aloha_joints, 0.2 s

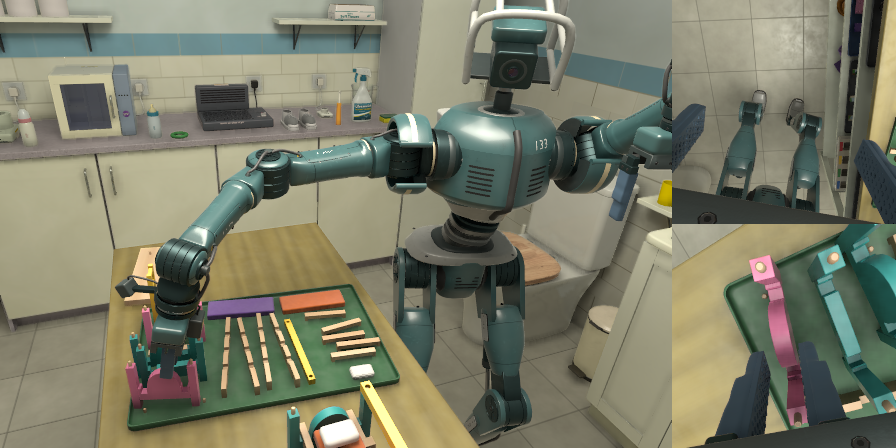R joints 88 73 -98 53 -97 79 -107, 431 -684 100, -1 -21 -98, -100 1 1, 23. L joints 135 12 -112 67 -46 98 -130, 477 62 406, 0 0 -100, 0 -100 0, 110. Torso joints 412. Base. Camera 1069 -476 691, -89 10 -45, 9 100 4
[2.347, 0.213, -1.957, 1.173, -0.810, 1.715, -2.277, 1.00, 1.544, 1.274, -1.706, 0.931, -1.685, 1.375, -1.876, 0.21, 0.412, 0.000, 0.000, 0.000]

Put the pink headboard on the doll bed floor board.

[2.348, 0.214, -1.957, 1.173, -0.810, 1.715, -2.277, 1.00, 1.493, 1.263, -1.710, 0.912, -1.663, 1.324, -1.876, 0.21, 0.412, 0.000, 0.000, 0.000]
